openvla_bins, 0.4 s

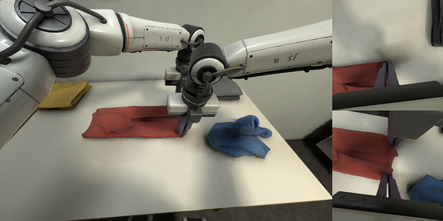R 57 73 434, -7 62 78, 100 0 9, 6. L 51 -13 518, -7 73 68, 100 1 9, 6. Base. Head 3 46. Camera 377, 0 -70 -72

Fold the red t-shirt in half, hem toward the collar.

128 128 127 128 128 128 0 127 128 127 128 128 128 14 128 128 128 128 128
